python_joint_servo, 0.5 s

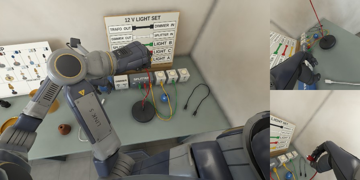R joints -85 59 40 95 -122 -102 47, 392 -76 393, 23 -48 -85, 36 -76 53, 6, tips 15 34 124, 23 56 126, 6 52 124, -10 43 56, -22 42 51. L joints 42 49 -68 85 75 -81 -54, 478 109 127, 0 0 -100, -12 99 0, 28, tips 15 -25 125, 24 -68 126, 6 -69 125, -10 -40 66, -21 -39 60. Torso joints 619. Base. Camera 103 -8 687, 54 -8 -84, -14 -99 0
right.servo_j([-1.483, 1.027, 0.701, 1.650, -2.136, -1.777, 0.828])
right.gripper.move(0.006)
right.move_thumb(0.015, 0.034, 0.124)
right.move_index(0.023, 0.056, 0.126)
right.move_middle(0.006, 0.052, 0.124)
right.move_ring(-0.010, 0.043, 0.056)
right.move_little(-0.022, 0.042, 0.051)
left.servo_j([0.740, 0.851, -1.186, 1.479, 1.312, -1.406, -0.935])
left.gripper.move(0.028)
left.move_thumb(0.015, -0.025, 0.125)
left.move_index(0.024, -0.068, 0.126)
left.move_middle(0.006, -0.069, 0.125)
left.move_ring(-0.010, -0.040, 0.066)
left.move_little(-0.021, -0.039, 0.060)
torso.move(0.619)
base.move(0.000, 0.000, 0.000)

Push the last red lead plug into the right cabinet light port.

right.servo_j([-1.294, 1.196, 0.625, 1.496, -2.167, -1.594, 0.740])
right.gripper.move(0.000)
right.move_thumb(0.017, 0.051, 0.118)
right.move_index(0.022, 0.047, 0.122)
right.move_middle(0.006, 0.047, 0.122)
right.move_little(-0.021, 0.041, 0.052)
left.gripper.move(0.029)
left.move_index(0.023, -0.069, 0.126)
left.move_ring(-0.010, -0.040, 0.065)
